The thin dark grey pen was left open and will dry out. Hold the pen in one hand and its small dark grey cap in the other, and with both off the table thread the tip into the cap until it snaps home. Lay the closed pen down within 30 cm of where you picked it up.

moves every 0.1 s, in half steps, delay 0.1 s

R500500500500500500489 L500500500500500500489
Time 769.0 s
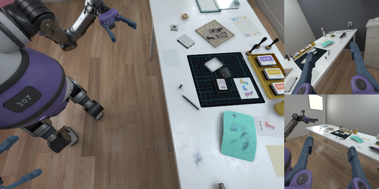C565 R422603255574507567565519427100e324654229 L483607372567507426426502433100e387657414

R508504506496498499500 L512504493502500501500
R523512513487498498477 L530510481507500505477
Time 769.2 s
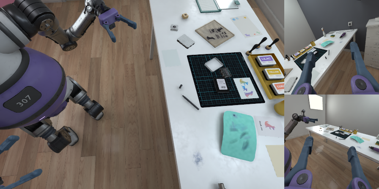C565 R422603255573507568566518427100e324654229 L484607372567507426426502433100e387657414

R542522524476496496500 L553526468509500508500
R557530534467494495489 L574542459511500512466
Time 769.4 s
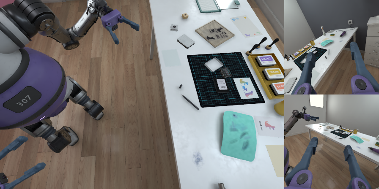C565 R426605257573511568567513427077e326653229 L488609369566511426425502433100e391657416

R565534540463494494500 L584552451514500515500
R567536541463494494489 L585558449516498516460
